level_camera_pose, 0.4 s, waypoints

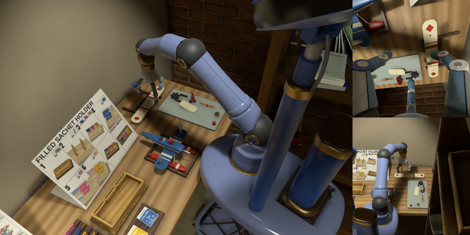R -154 894 976, 2 100 -2, -35 2 94, 92, tips 0 -54 147, 47 27 147, -47 27 147. Base. Camera 1075, -3 74 67, 100 5 0
R462724494502600498465502594092t500500500i500500500m500500500 B500500500

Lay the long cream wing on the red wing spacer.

R454729515501600500489500599092
